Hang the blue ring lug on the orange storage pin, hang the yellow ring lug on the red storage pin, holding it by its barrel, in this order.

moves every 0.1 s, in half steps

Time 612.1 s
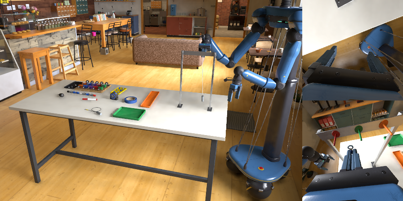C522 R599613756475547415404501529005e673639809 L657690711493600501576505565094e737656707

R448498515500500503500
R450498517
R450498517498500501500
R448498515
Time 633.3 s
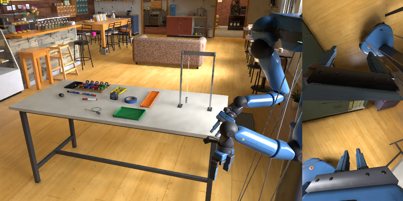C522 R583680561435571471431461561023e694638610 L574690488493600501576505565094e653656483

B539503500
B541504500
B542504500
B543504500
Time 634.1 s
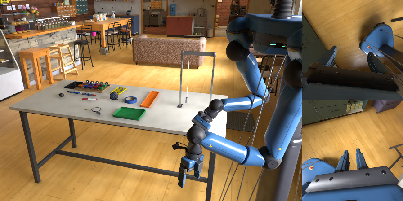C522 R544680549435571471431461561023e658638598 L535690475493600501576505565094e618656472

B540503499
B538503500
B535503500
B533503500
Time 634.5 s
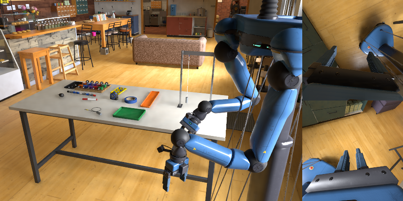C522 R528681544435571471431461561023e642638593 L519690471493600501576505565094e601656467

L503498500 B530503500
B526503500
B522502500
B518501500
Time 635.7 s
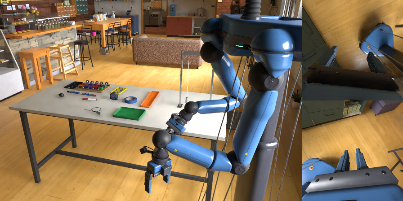C522 R510680543435570471431461561023e622638591 L501690469493600501576505565094e581656464

B523475500
B527471499
B531468499
B534465500
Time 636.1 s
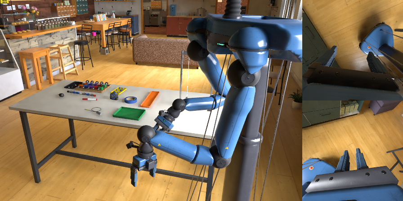C522 R494680554435571471431461561023e608638600 L485690480493600501576505565094e567656474

B537462500
B538459500
B540457500
B542457500
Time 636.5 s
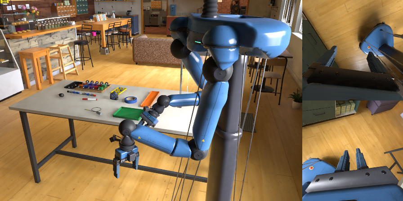C522 R473680568435571471431461561023e587638614 L464690494493600501576505565094e546656488

B542456499
B542456499
B541457500
B540459500
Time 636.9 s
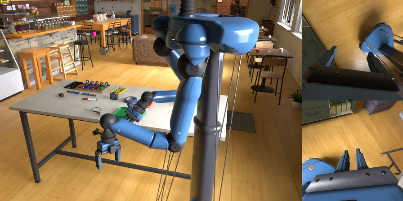C522 R450680583435571471431461561023e565638629 L441690509493600501576505565094e524656503

B538460500
B535463500
B532466500
B529470499
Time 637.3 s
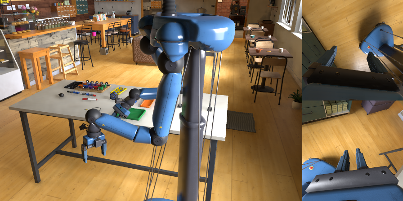C522 R432681596435571471431461561023e546638642 L422690522493600500576505565094e504656516

B525474499
B520478500
B516483500
B512488500
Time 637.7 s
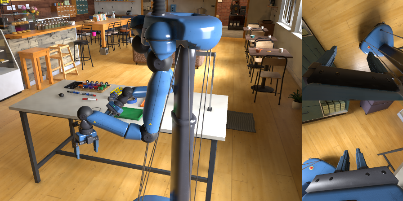C522 R421681603435571471431461561023e534638650 L412690529494600500576505565094e493656524

B507493500
hold
hold
hold
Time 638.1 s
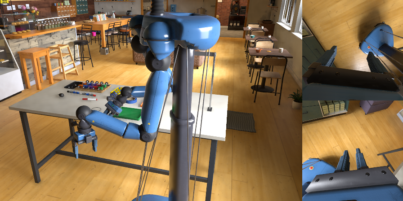C522 R420680603435571472431461561023e532638651 L411690530493600501576505565094e491656525

hold
hold
hold
R489502509500504500500
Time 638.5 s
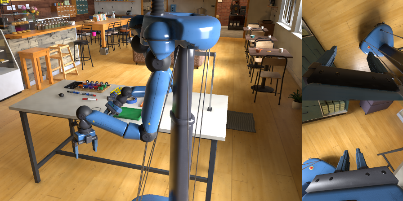C522 R420681604435571472431461561023e532638651 L411690530493600501576505565094e491656525

R478502517500510497500
R463502531499518496500
R448502543499526496500
R435506556499532496500
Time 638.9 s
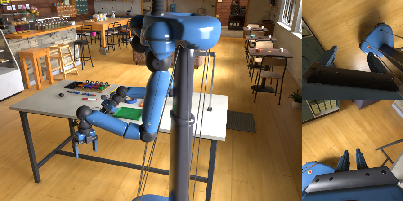C522 R411681612434572482441463572023e528642642 L411690530493600501576505565094e491656525

R425508566498534494500
R423506573497536492500
R426506578498536494500
R432506581498534494500
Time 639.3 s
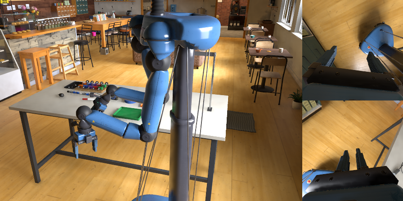C522 R394683628434575498460468586023e514651631 L411690530493600501576505565094e491656525

R438506586496534495500
R447506592496534498500
R457508594494532499500
R466508600493530501500
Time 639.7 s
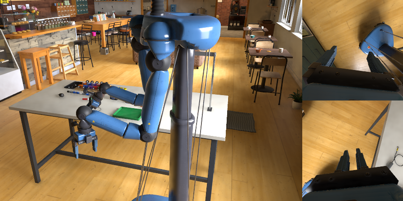C522 R382685649437577510482473595023e498655627 L411690530493600501576505565094e491656525

R473510602492530503500
R480510604492528503500
R486510605492526503500
R488512605491526505500
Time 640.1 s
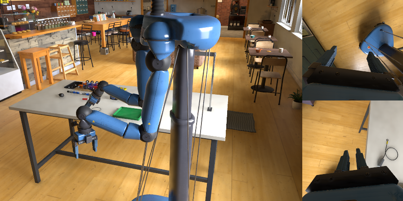C522 R378687672438576518503480598023e487656627 L411690530493600501576505565094e491656525

R490512604492526506500
R490512604492526506500
R493516605491524505500
R494518603491522505500
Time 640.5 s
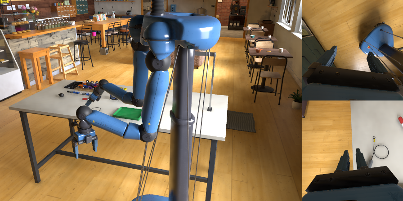C522 R376690696438575524522487597023e477656633 L411690530493600501576505565094e491656525

R496520602491522505500
R498526601489524506500
R497532596491522507500
R498536585494518505500
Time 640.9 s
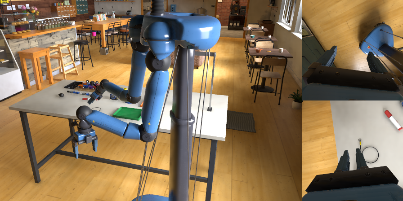C522 R375696715439574527536496593023e468655643 L411690530493600501576505565094e491656525

R500536568494516502500
R500530546494512502500
R501520527
R501508512500502500500
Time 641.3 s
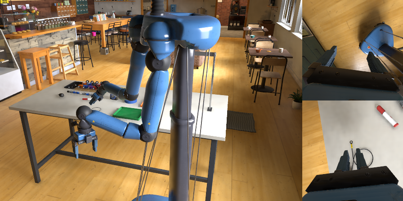C522 R375703727440575529544500590023e463652650 L411690530493600501576505565094e491656525

hold
hold
hold
hold
hold
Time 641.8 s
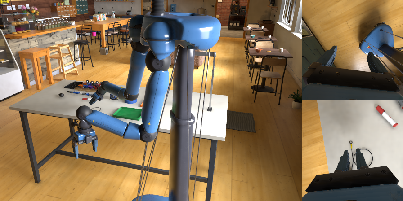C522 R375702727440575530544500590023e463652650 L411690530493600501576505565094e491656525

R499502498
hold
R500500500
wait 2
R485512504
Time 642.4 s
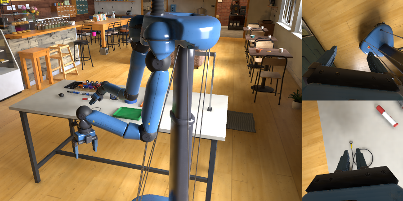C522 R375703727440575530544500590023e463652650 L411690530493600501576505565094e491656525

R467528510500502500500
R455540514
R454546516
R466542511
